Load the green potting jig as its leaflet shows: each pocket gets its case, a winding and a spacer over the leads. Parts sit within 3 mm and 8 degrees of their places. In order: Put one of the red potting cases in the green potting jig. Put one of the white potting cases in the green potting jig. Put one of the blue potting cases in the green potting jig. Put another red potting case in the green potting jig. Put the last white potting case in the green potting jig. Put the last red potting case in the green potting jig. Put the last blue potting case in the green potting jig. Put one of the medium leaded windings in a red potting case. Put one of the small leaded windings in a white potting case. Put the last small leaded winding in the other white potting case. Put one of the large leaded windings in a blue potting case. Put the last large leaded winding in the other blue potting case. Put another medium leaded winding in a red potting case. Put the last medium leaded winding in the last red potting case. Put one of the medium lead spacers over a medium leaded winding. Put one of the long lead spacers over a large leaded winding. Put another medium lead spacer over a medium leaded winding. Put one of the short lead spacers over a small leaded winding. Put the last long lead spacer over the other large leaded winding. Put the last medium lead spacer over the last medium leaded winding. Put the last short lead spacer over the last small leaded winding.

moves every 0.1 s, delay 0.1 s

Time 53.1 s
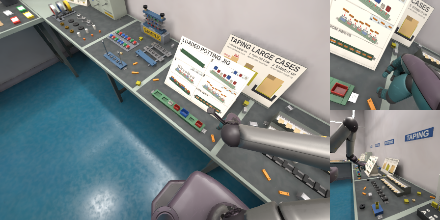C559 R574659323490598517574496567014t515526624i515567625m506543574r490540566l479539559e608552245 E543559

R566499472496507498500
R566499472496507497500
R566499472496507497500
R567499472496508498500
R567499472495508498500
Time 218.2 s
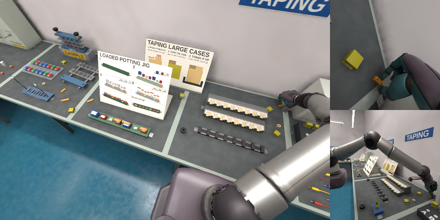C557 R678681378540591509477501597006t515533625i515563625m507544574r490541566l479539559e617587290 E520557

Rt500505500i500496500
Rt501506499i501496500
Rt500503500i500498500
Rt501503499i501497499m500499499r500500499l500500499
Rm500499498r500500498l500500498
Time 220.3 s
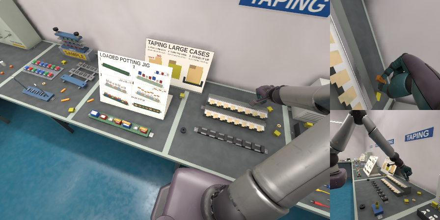C557 R625659368541591503491501600000t515537625i516561626m507544571r490541563l478539557e585544285 E520557

R425499485500506500500e445480508
R425499485499506500500e443483507
R425499485499506500500e442486505
R425500485499505500500
R425500485499505500500
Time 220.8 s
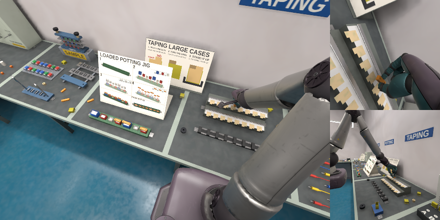C557 R591659362541591499500501600000t515537625i516561626m507544571r490541563l478539557e560537287 E520557

R426500485499506500500
R426500485499506500500
R425500485500506500500
R425500485500505500500
R425500485499505500500
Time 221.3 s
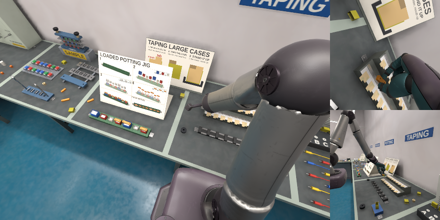C557 R557659356541591495509501600000t515537625i516561626m507544571r490541563l478539557e542535285 E520557

R426500485499505500500
R426500485499506501500
R426500484499506501500
R425500485500506501500
R425500485500506500500
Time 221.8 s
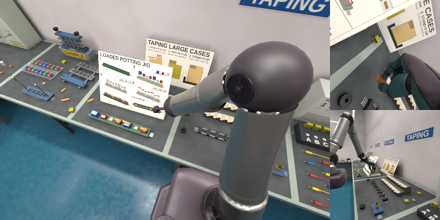C557 R523659350540591491517502598000t515537625i516561626m507544571r490541563l478539557e531538289 E520557

R426499485500505500500
R426499485499505500500
R426499485499505500500
R426500485499506500500
R427501485500506500500
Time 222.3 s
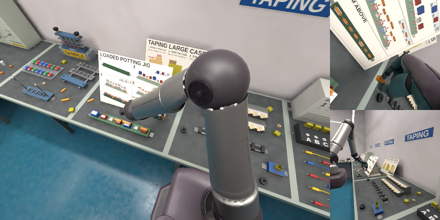C557 R490659344539591487526503597000t515537625i516561626m507544571r490541563l478539557e516546295 E520557

R431504486500505501500
R439508487500504501500
R456514491500503500500
R474517494500502500500e475522503
R489513497
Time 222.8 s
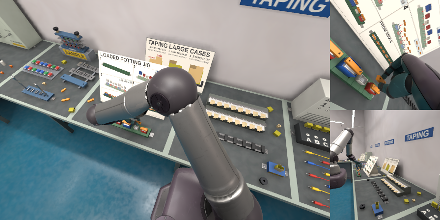C557 R463663339538591484532503595000t515537625i516561626m507544571r490541563l478539557e501559298 E520557

hold
hold
hold
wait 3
R502500499
hold
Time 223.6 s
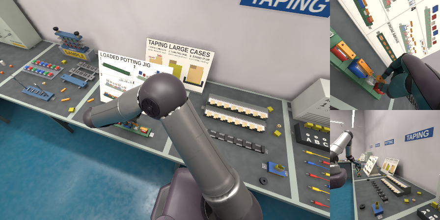C557 R461665338538591484533503594000t515537625i516561626m507544571r490541563l478539557e500559298 E520557

hold
hold
R500502499
R500504499
R500506499
R501506500
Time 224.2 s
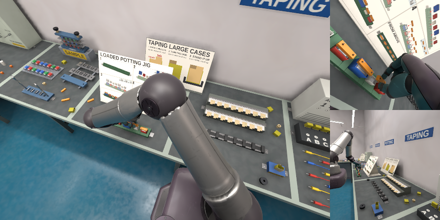C557 R461667338538591484533503594000t515537625i516561626m507544571r490541563l478539557e499560298 E520557

R501507499
R501508499
R501509499
R501508499
R501505499
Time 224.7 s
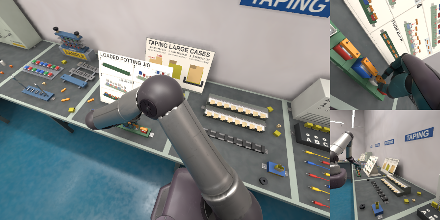C557 R461670338538591484533503594000t515537625i516561626m507544571r490541563l478539557e498562299 E520557

hold
hold
hold
Rt500501500i500498500
Rt500499500i500499500
Rt500498500i500502500
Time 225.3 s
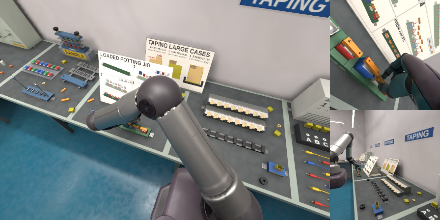C557 R461671338538591484533503594001t515536625i516561626m507543571r490541563l478539557e498563300 E520557

Rt500497500i500504500
hold
Rt500496500i499500500m500500501r500500501l500500501
Rm500500502r500500502
Rl500500502
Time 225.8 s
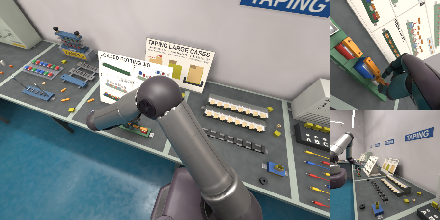C557 R461671338538591484533503594007t515531625i515563626m507543572r490541564l478539558e498563300 E520557

R500494499t500496500i500503500m499500502r500500502
R500485499l501500501
R500477499t500497500i500503500
R501474499
R501480499
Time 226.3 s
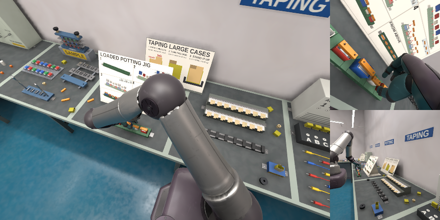C557 R461665338538591484533503594013t515527625i515566626m506543574r490541566l479539560e500559298 E520557

R501488499
hold
hold
hold
B500501500
B499505500
